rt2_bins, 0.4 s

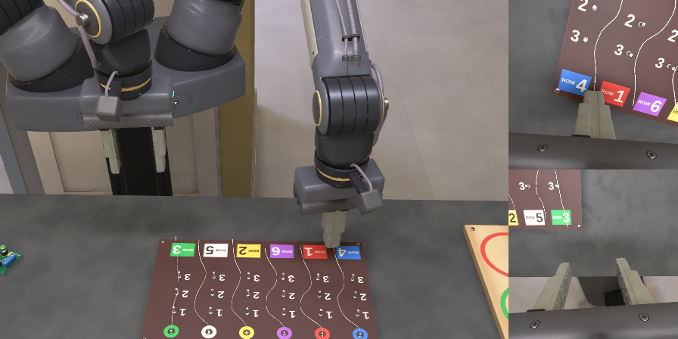R 504 -26 144, 0 0 -100, -22 -98 0, 50. L 614 224 35, 0 0 -100, -9 -100 0, 0. Camera 1161 -53 652, -74 22 -63, 28 96 0

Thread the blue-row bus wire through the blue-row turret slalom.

0 128 128 128 128 128 128 139 126 129 130 128 129 121 255
